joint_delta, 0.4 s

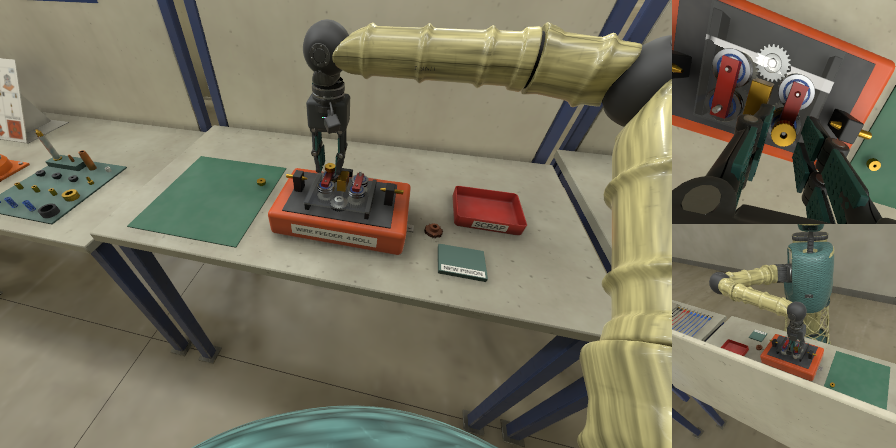R joints 112 35 79 101 108 89 -98, 726 -74 153, 0 -1 -100, 31 95 0, 32. Torso joints 498. Base. Head -7 44. Camera 132 -11 530, 71 -9 -70, -13 -99 0

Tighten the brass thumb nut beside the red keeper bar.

R470504540500482524024500 B500500500
